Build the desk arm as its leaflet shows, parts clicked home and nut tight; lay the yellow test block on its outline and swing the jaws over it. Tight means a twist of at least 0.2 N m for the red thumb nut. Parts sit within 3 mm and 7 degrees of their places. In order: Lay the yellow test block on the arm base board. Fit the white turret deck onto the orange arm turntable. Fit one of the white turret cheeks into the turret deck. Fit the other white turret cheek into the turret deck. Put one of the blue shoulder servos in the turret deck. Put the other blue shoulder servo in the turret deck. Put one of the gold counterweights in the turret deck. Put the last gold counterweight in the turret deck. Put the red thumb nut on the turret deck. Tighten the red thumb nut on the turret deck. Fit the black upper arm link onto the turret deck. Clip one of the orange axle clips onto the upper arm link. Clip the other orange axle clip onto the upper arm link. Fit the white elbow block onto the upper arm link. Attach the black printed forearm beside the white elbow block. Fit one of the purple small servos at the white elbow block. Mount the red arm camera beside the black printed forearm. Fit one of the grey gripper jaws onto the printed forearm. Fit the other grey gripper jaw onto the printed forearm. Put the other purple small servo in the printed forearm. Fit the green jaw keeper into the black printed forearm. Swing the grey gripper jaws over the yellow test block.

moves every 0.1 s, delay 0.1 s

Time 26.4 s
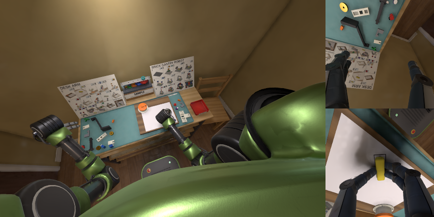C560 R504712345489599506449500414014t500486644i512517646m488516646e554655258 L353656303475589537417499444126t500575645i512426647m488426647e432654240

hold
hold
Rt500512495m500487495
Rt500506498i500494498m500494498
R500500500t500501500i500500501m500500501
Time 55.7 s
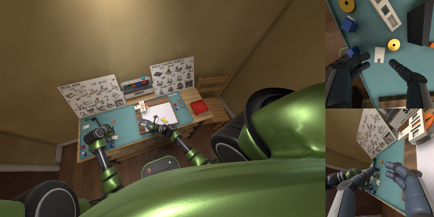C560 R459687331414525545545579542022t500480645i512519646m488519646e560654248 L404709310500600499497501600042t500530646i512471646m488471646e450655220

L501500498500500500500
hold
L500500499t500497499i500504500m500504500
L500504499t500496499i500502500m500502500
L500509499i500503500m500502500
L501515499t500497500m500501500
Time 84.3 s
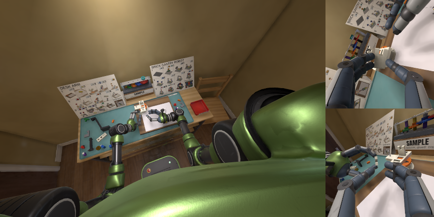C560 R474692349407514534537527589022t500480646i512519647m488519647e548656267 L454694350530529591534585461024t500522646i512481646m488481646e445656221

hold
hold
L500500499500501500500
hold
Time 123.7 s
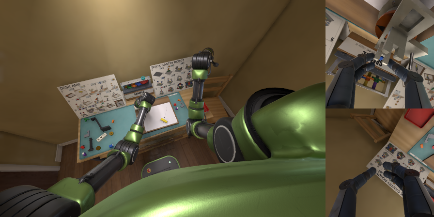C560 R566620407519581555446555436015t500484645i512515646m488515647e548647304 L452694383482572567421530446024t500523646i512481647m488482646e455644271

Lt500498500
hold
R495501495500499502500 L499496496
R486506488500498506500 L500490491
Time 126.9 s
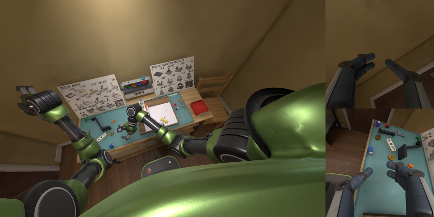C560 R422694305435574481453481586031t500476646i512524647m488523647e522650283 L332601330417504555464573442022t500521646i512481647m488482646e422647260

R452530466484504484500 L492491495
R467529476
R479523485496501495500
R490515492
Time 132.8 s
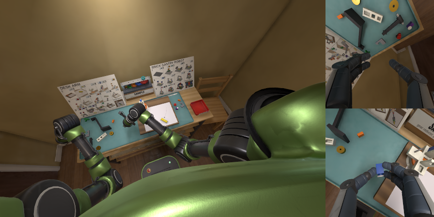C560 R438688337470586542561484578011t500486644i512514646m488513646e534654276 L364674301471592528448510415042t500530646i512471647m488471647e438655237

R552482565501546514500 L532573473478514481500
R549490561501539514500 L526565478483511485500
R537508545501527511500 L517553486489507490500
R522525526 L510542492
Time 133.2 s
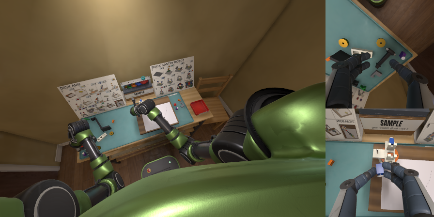C560 R456682359484582555594496534011t500486644i512514646m488513646e540655274 L375700291497600504435501424043t500531646i512471647m488471647e440655234

R510535511 L504527496
R504534503 L502514498
R502523500501501500500
hold
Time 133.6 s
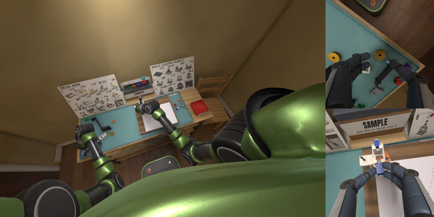C560 R459692363486581556597499525011t500486644i512514646m488513646e542655272 L377708290500600500434500425043t500531646i512471647m488471647e440656234

R501505499
hold
hold
hold
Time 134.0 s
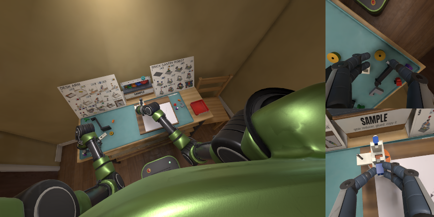C560 R459694363486581557597499525011t500486644i512514646m488513646e542655272 L377709290500600500434500425043t500531646i512471647m488471647e440656234

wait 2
L500499499
L499499499
hold
Rt500512495i500488495m500486494
hold
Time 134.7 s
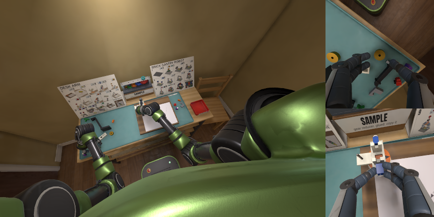C560 R459694363486581557597499525010t500486644i512514646m488513646e542655272 L376709290500600500434500425043t500531646i512471647m488471647e440655234

hold
R500500500501500499500
R500500500502500498500
R499501499504500496500
R499502499505501495500
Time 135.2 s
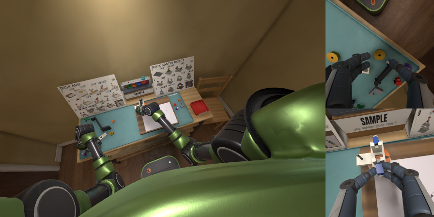C560 R459694364488580558597497525010t500486644i512514646m488513646e542655272 L376709290500600500434500425043t500531646i512471647m488471647e440655234

R499503499
R500503499503500497500
R501503499
R501504499
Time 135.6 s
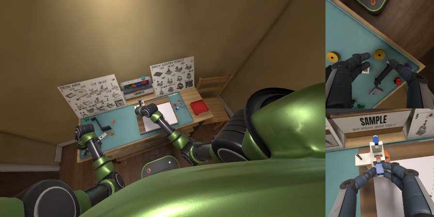C560 R459695364491579561597492524010t500486644i512514646m488513646e542655272 L376709290500600500434500425043t500531646i512471647m488471647e440655234

R501505499
R501506499
R501506499
R501507499
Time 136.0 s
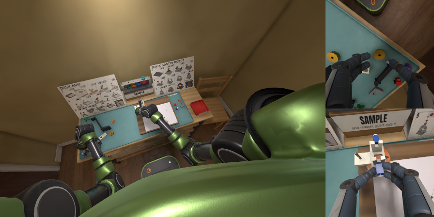C560 R459697364491578561597492524010t500486644i512514646m488513646e542655272 L376709290500600500434500425043t500531646i512471647m488471647e440655234

R501497500
hold
hold
hold
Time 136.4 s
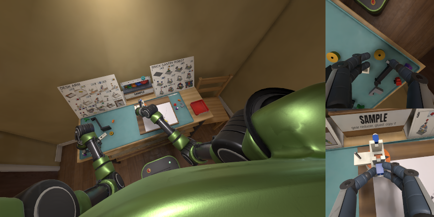C560 R459696364491578561597492524010t500486644i512514646m488513646e542655272 L376709290500600500434500425043t500531646i512471647m488471647e440655234

hold
hold
hold
R501500498502501501500
hold
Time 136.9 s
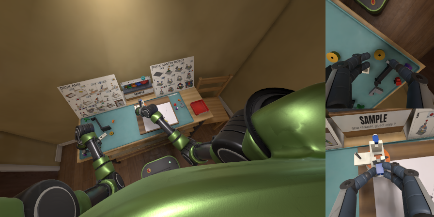C560 R459696364491578562597492524010t500486644i512514646m488513646e542655272 L376709290500600500434500425043t500531646i512471647m488471647e440655234

R501502498
R501503499
R501505499
R501505499
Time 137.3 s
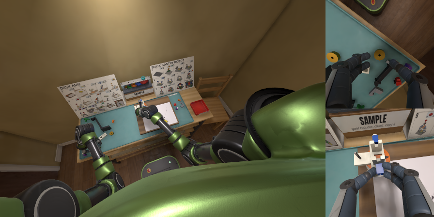C560 R459697363491577563597492523010t500486644i512514646m488513646e542655271 L376709290500600500434500425043t500531646i512471647m488471647e440655234

R501505499
R501504499
hold
hold
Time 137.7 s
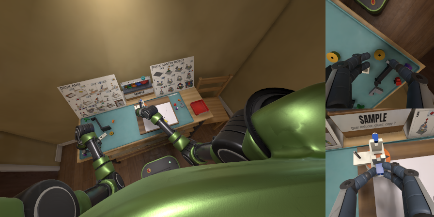C560 R459698364491577563597492523010t500486644i512514646m488513646e542655271 L376709290500600500434500425043t500531646i512471647m488471647e440655234

hold
R501499500500500500500
hold
hold
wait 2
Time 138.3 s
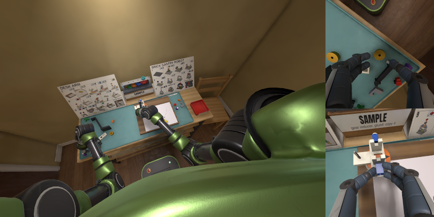C560 R459698364491577563597492523010t500486644i512514646m488513646e542655271 L376709290500600500434500425043t500531646i512471647m488471647e440656234

hold
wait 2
Rt500508497i500491496m500490496 L501490499
Rt500502499i500497499m500497499 L501483498
Rt500499500i500501500m500501500 L501491498
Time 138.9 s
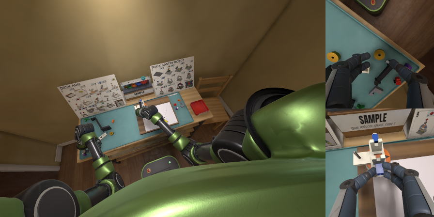C560 R459698364491577563597492523011t500485644i512514646m488513646e542655271 L376707290500600500434500425043t500531646i512471647m488471647e440655234

R501498498t500498500i500503500m500502500 L501505498
R501494494t500497500i500504500m500503500 L501511499
R502487490m500503500 L501509499
R505478486i500503500m500503500
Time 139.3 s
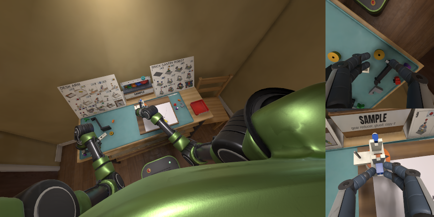C560 R459697363491577563597492523017t500482645i512517646m488516646e542655271 L376708289500600500434500425043t500531646i512471647m488471647e440656234

R510470485501501501500t500498500m500503500
R527466495502505502500
R547464506503508503500t500498501
R565464519504512504500i500501501
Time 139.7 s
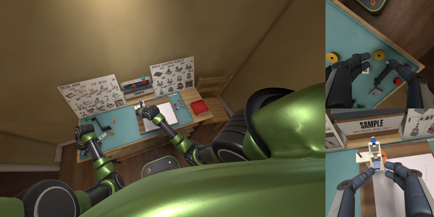C560 R465687360492576564598494520022t500480645i512519646m488519646e547656266 L376709289500600500434500425043t500531646i512471647m488471647e440656234

R576464526505515504500m500501501
R582464529507518505500 L501499500
R584463531508519505500m500501500
R585463531509521505500
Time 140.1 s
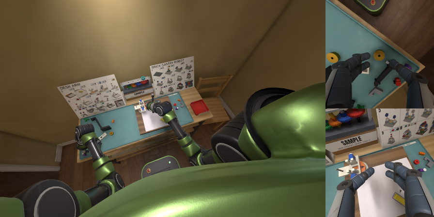C560 R489676369499572569600498503024t500479646i512520647m488520647e552656259 L376709289500600500434500425043t500531646i512471647m488471647e440656234

R585463531510522504500
R585463531511523504500
R585464531511523503500
R584463532512524503500
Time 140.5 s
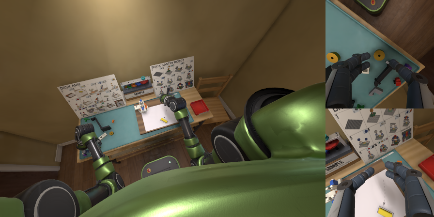C560 R512666378510566575599504484024t500479646i512520647m488520646e552655256 L376709289500600500434500425043t500531646i512471647m488471647e440656234

R584464532512524502500
R584463532512523501500
R585464532511523500500
R585463532511522500500
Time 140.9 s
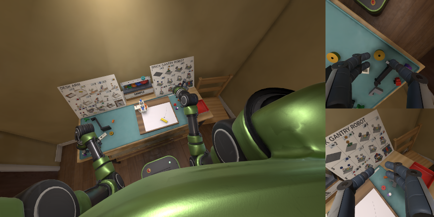C560 R538655388527557577592510461024t500479646i512520647m488520646e550656257 L376709289500600500434500425043t500531646i512471647m488471647e440656234

R585463533510521499500
R584463532510519499500
R582465531509517499500
R570469526507514499500
